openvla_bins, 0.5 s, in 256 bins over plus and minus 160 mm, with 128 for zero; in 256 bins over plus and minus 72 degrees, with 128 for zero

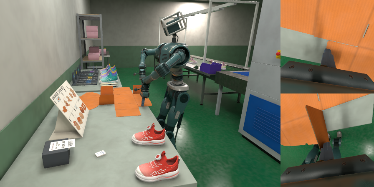R 26 -76 1953, 3 100 1, -16 -1 99, 0. L 20 99 1600, -13 97 21, -16 -23 96, 0. Base. Camera 587, 1 -95 -30

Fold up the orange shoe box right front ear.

136 182 93 117 128 126 0 128 128 128 128 128 128 0 128 128 128
